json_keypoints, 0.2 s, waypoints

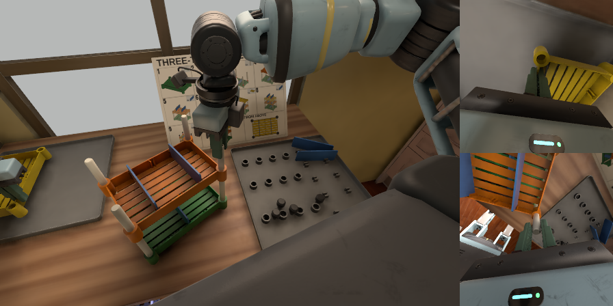R 409 -146 233, 0 0 -100, 73 -69 0, 20. L 633 362 48, 0 0 -100, 14 99 0, 2. Base. Camera 107 -33 545, 64 -29 -71, -41 -91 0
{"right": {"points": [408.3, -145.9, 352.6, 394.3, -132.2, 232.6, 423.3, -159.4, 232.7]}, "left": {"points": [633.2, 361.7, 167.9, 634.5, 372.6, 47.9, 631.4, 350.9, 47.9]}, "base": [0.0, 0.0, 0.000]}

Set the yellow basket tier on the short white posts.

{"right": {"points": [408.1, -149.2, 384.6, 394.1, -135.3, 264.6, 423.0, -162.6, 264.6]}, "left": {"points": [627.6, 354.3, 190.9, 629.2, 364.3, 70.9, 625.7, 344.4, 70.9]}}
